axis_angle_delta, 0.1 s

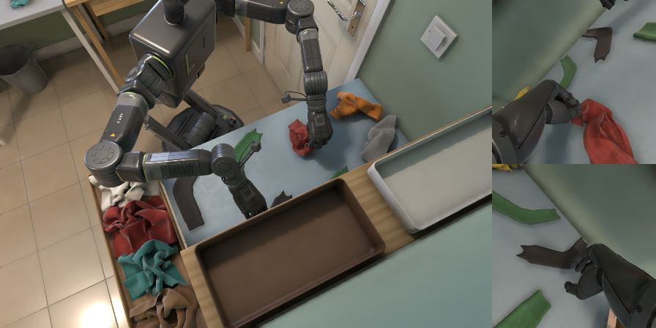R 543 -389 107, 0 0 -100, 94 -35 0, 30, tips 15 24 124, 21 70 125, 4 69 125, -12 70 122, -27 72 109. L 614 -78 58, 6 -7 -100, -63 77 -9, 0, tips 15 -45 125, 24 -52 126, 4 -51 126, -13 -47 122, -28 -49 110. Base. Camera 668 -619 1043, -21 34 -92, 88 47 -3

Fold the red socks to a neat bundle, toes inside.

right position: 0.0 0.0 0.0; rotation: -0.98 0.16 -0.10 0.1; gripper: 3.0; thumb: 0.0 0.0 0.0; index: 0.0 0.0 0.0; middle: 0.0 0.0 0.0; ring: 0.0 0.0 0.0; little: 0.0 0.0 0.0
left position: -0.6 0.2 1.2; rotation: -0.83 -0.56 0.00 1.9; thumb: 0.4 -3.0 -1.5; index: -0.5 1.8 -0.8; middle: 0.1 1.0 -0.4; ring: 0.1 -0.1 0.0; little: 0.0 0.0 0.0
base: 0.0 0.0 0.0
